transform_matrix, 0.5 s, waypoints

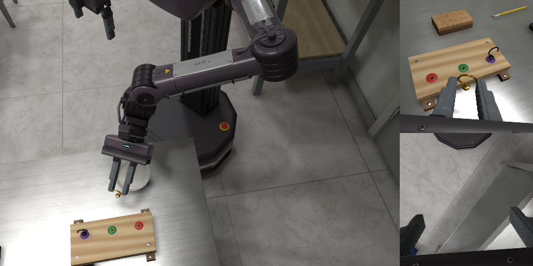R 375 -2 266, 0 0 -100, 0 100 0, 110. L 623 311 103, 76 33 -56, 40 -92 0, 24. Camera 809 665 946, -44 -31 -85, -63 77 5
right matrix: -1.000 0.000 -0.002 0.375 0.000 1.000 -0.003 -0.002 0.002 -0.003 -1.000 0.266; gripper: 0.110
left matrix: 0.516 0.402 0.757 0.623 0.224 -0.916 0.334 0.311 0.827 -0.003 -0.562 0.103; gripper: 0.024

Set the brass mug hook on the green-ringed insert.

right matrix: -1.000 0.000 -0.001 0.375 0.000 1.000 -0.001 -0.002 0.001 -0.001 -1.000 0.266
left matrix: 0.515 0.403 0.757 0.653 0.227 -0.915 0.333 0.327 0.827 0.000 -0.563 0.099; gripper: 0.019
